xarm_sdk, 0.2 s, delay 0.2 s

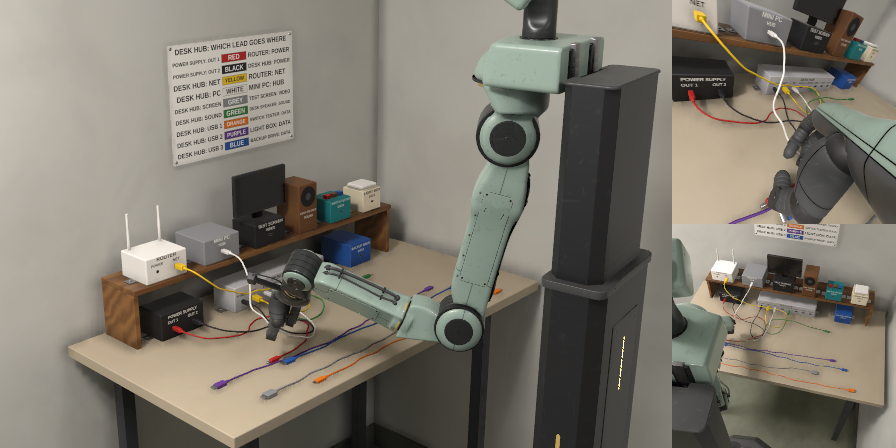R 587 116 841, 26 14 -96, 56 -83 3, 9, tips 22 36 129, 23 77 131, 8 52 89, -13 48 79. Base. Camera -691 1602 1760, 56 -76 -32, -81 -59 0
arm.set_servo_cartesian([586.6, 116.3, 840.9, 178.0, -17.0, 34.3])
arm.set_gripper_position(69)
arm.move_thumb(21.9, 36.2, 128.9)
arm.move_index(23.3, 77.3, 130.7)
arm.move_middle(8.3, 52.0, 89.0)
arm.move_ring(-13.5, 48.4, 79.4)
base.move(0.0, 0.0, 0.0)

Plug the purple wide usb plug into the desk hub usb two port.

arm.set_servo_cartesian([589.9, 161.3, 835.4, 178.6, -19.1, 51.1])
arm.move_thumb(22.2, 36.5, 128.8)
arm.move_index(23.5, 76.8, 130.6)
arm.move_middle(8.3, 52.0, 88.8)
arm.move_ring(-13.5, 48.4, 79.5)
